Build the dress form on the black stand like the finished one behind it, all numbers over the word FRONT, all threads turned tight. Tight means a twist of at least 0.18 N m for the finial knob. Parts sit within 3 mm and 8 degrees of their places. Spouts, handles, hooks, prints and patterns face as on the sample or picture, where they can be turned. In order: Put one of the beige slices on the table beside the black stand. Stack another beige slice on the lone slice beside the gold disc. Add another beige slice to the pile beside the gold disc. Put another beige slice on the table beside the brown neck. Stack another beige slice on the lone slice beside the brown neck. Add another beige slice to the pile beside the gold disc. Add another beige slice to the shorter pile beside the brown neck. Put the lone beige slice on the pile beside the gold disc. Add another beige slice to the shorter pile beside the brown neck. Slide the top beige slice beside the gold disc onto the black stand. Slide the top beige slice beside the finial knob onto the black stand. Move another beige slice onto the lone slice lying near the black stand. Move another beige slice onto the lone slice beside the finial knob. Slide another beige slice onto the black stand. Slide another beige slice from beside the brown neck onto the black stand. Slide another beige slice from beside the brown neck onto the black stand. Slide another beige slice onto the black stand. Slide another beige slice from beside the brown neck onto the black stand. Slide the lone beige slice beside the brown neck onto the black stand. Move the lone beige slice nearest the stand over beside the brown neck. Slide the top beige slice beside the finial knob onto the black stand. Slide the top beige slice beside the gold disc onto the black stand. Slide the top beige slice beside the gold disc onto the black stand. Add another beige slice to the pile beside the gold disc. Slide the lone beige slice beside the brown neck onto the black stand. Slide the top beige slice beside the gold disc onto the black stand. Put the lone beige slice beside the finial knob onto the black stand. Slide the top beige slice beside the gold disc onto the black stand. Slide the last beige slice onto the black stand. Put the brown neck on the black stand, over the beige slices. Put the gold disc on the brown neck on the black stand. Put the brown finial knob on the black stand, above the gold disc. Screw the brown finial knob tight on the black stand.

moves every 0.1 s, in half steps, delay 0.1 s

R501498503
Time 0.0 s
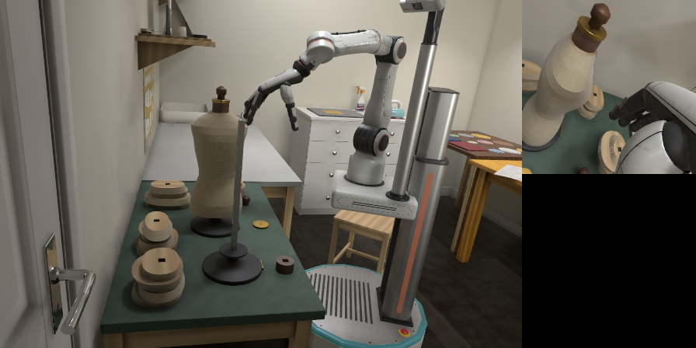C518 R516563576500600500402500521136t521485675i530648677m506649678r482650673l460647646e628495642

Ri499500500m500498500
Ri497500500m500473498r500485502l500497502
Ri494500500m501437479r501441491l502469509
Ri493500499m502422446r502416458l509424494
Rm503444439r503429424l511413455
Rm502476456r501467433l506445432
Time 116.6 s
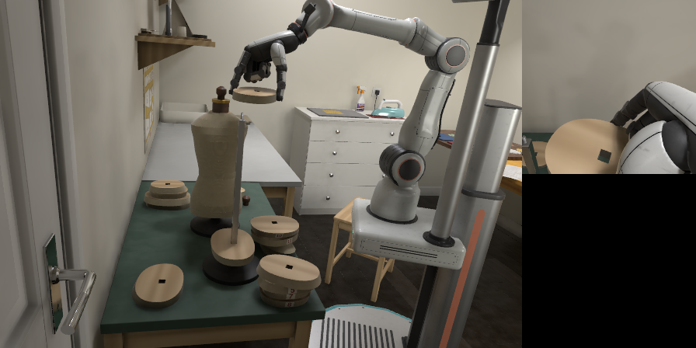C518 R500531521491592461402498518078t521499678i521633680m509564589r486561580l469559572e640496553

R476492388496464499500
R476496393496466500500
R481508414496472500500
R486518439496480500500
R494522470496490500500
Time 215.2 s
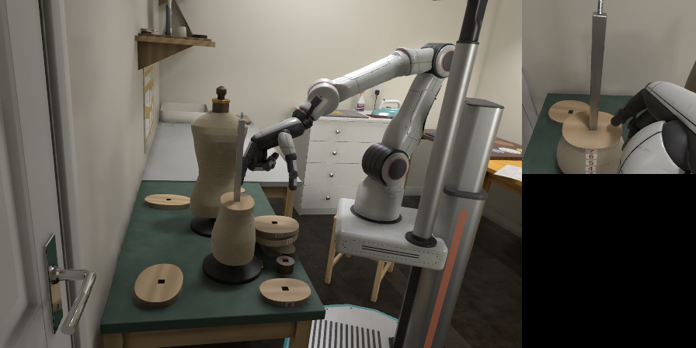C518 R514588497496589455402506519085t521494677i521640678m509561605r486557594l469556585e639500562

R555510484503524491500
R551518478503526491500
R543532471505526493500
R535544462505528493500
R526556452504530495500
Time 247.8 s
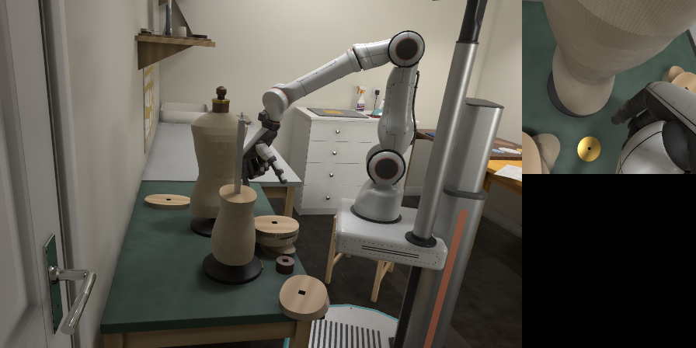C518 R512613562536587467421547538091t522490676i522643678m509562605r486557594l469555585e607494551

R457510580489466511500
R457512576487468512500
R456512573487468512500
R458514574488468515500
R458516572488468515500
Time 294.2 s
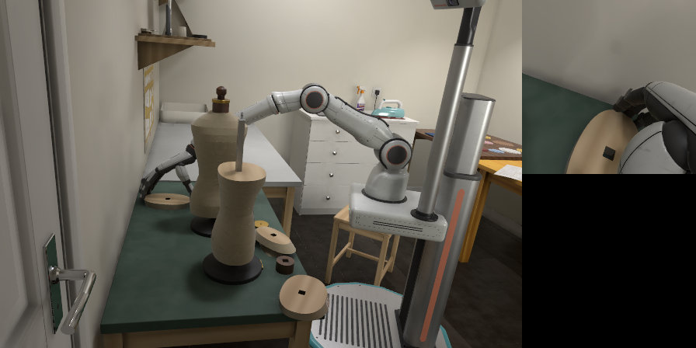C518 R426645588500598479400500500136t522475670i531663669m506663671r482654671l460650643e553542601

R558422515498506495500t497533506i498470509m501483503r500499500
R578428519498508495500
R590440517498510493500r501494502
R596446510498510493500
R600448501500510494500
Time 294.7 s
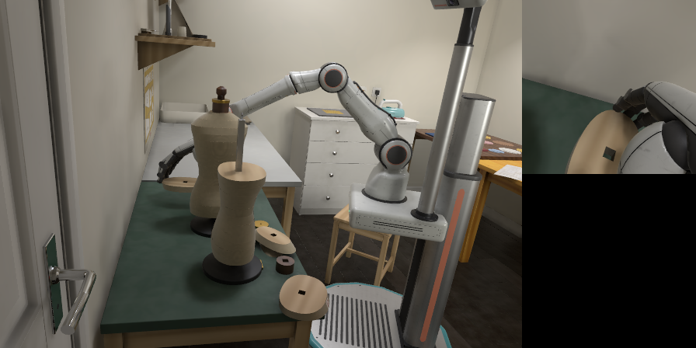C518 R444627592501597477400503507136t520475669i531663669m506662671r482652671l460650643e567522601

R603452494502510494500t499533506r500498500
R601456487502508494500
R601460482502508494500
R603466477504508495500r501494502
R603470470504508495500
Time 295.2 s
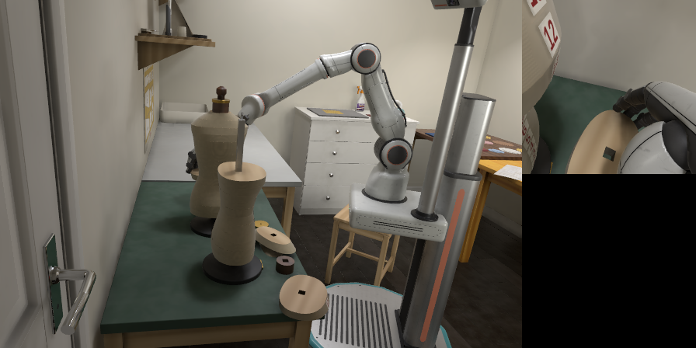C518 R471616589501598478402505518136t520475670i531663669m506662672r482652671l460650643e592504598

R603474466503508497500
R602478461503508497500i497470509r501497501
R602482457503508497500
R597486451501506496500
R596490444501506498500
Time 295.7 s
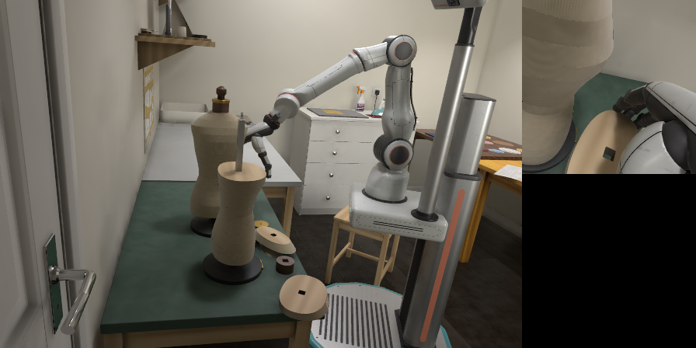C518 R498610579499598481404504526136t520475670i530663670m506662672r482652672l460650643e619495595

R590494436501504498500
R584498429498504499500
R577506420498504499500t500532506r501498500
R568514415
R554522407498502499500m502484503r501497501
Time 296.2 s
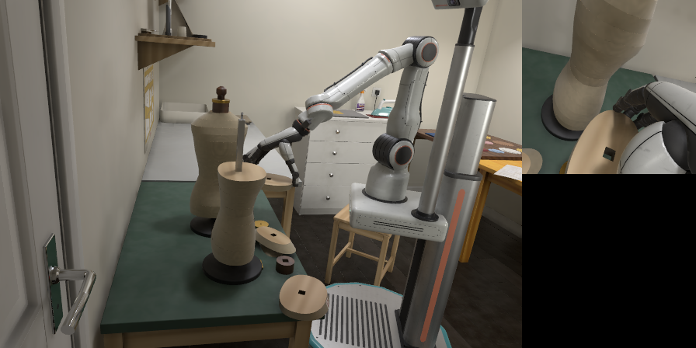C518 R520610561496598482405502532136t521475670i530663670m506662672r482652671l460650643e638495598

R540530404t499532506r501494502
R523540400498500499500
R507546400497500501500r501497501
R495552404
R488556412497500501500
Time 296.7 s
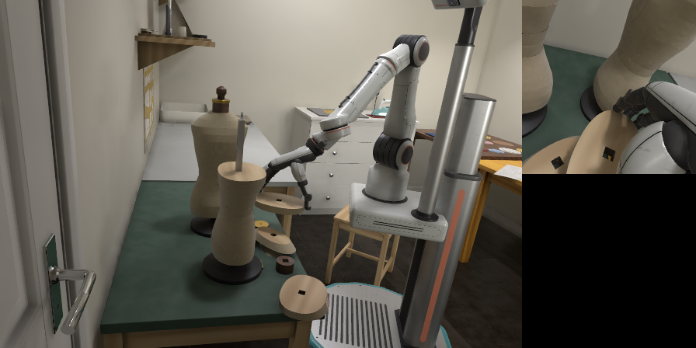C518 R527620535494598482406500533136t521475670i530663670m506662672r482652672l460650643e629494594

R486558435497500503500r501498500
R490554458
R496542482
R498532495t498531506r501494502
R500520500
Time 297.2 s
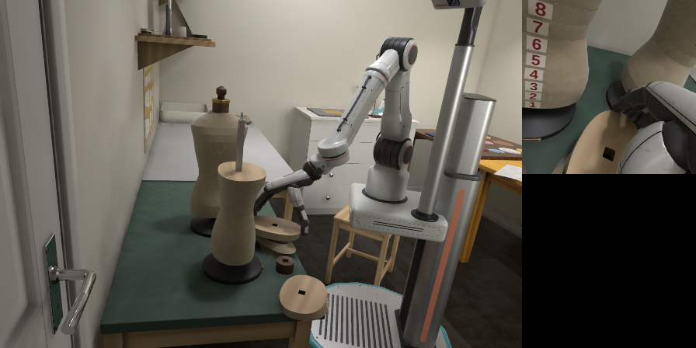C518 R524634522492598481406499533136t521475670i530663670m506662672r483652671l460650643e614498579

R501510503
R501502503r501498500
hold
hold
Rt501516504i498485505m501492501r500499501
Rt500499500i500499500m500499500r500500501
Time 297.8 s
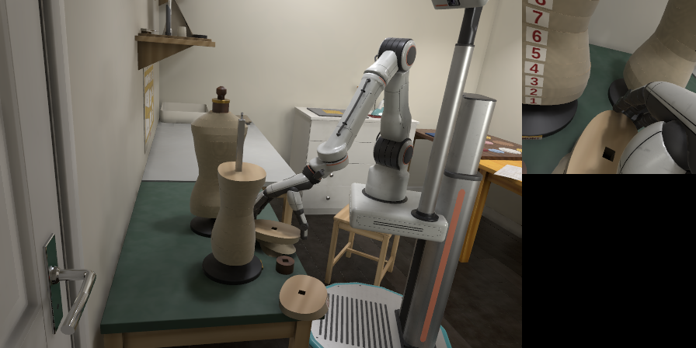C518 R524636522492598480406499533136t521474670i530662670m506662672r483652671l460650643e612499577

Rt500499499i500501499m500501499r500501500l500501499
Rt499498498i500501499m500501499r500501499l500502499
Rt499499498i500502499m500502498r500502498l500503498
Rt500498498i500502498m500502498r500503498l500503498
Rt502492495i499506494m500507493r500513491l500512491
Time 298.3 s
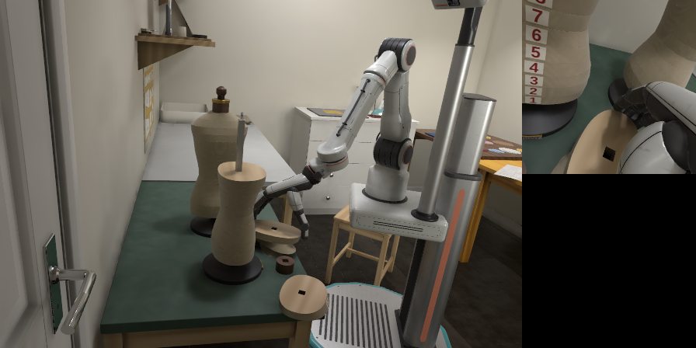C518 R524636522492598481406499533136t522472668i531665668m506664670r482653671l460652642e612499577

Rt503489494i499507493m500509491r500518487l500514489
Rt498492495m500506493l499513490
Rt498496498i500502498m500502498
hold
Ri500499500r500501499l500501499
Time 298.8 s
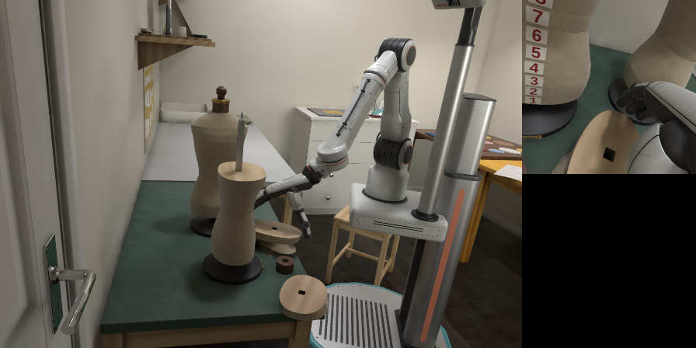C518 R524636522492598481406499533136t521462662i530672661m506673661r482672657l459667630e612499577

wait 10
R499500502
hold
hold
hold
R502472501
R501448503
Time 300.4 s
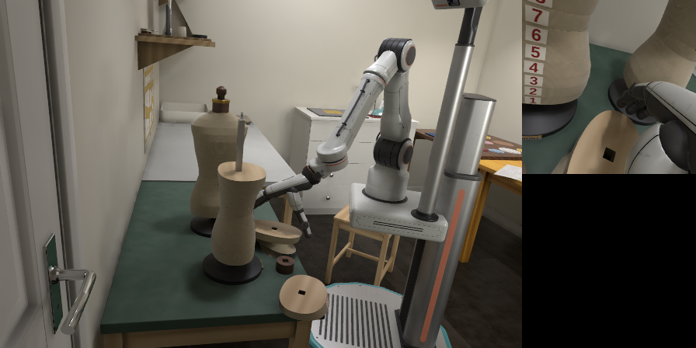C518 R524636522492598481406499533136t521460662i530671661m506672662r482673657l459668629e612499577

R501446503
R501466503
R502484501
R502494501
hold
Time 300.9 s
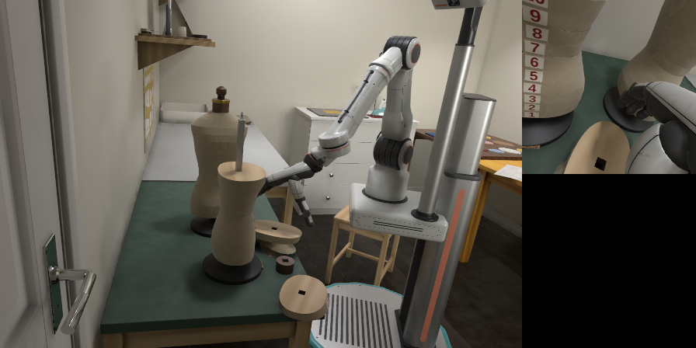C518 R524626522492598481406499533136t521460662i530671661m506672662r482673657l459668629e618497582

hold
Rt500501500i500499501m500498500
Rt500505504i497494506m500479503r500487505l500498502
Rt502512508i494484512m500424493r500444507l502469519
Rt500518511i493487510m502404465r502396473l507418516
Rt499519509i495480510m503421446r503404442l510394476
Rt502512506i498489505r504445440l508423437
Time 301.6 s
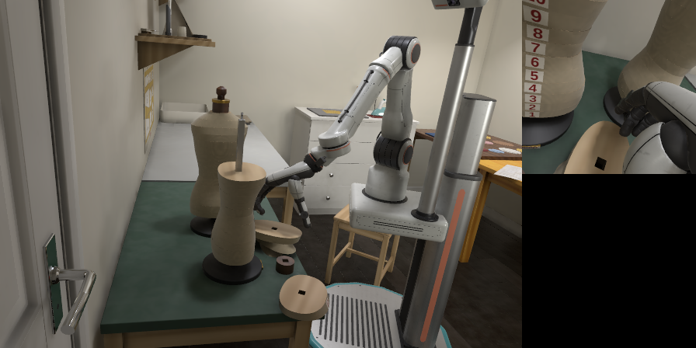C518 R524626522492598481406499533136t522472669i524659671m505599655r481611661l462632649e618497582

Rt500506502i499493503r502487466
Rt500502501m501497491l500499475
Rm500498493r501500497l501500497
Rr501500497l501500497
Rt500503501i500497501m500499498r500500497l501500497
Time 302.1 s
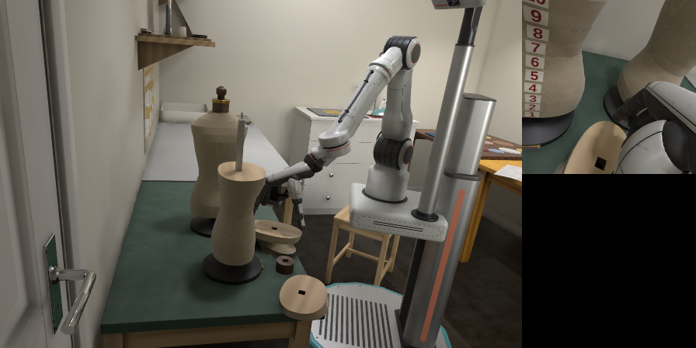C518 R524626522492598481406499533100t522484675i522649676m509563607r485557600l469556588e618497582

R505496487t500502501r500500497
R512496468497500503500i500498501r500500497l500500499
R524496441496500505500r500500497
R533500418493498506500
R538504403493498508500
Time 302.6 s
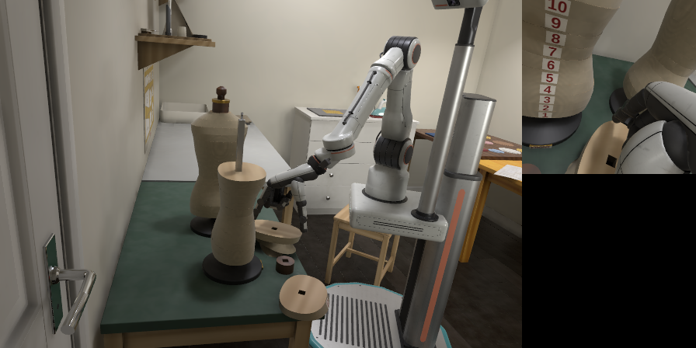C518 R526626515490597479406498534096t522487676i522646677m509562605r486557595l469555585e617497580

R540512404491500507500
R536516403491498507500
R532518403492498505500
R528518402490498505500
R524518402489498507500
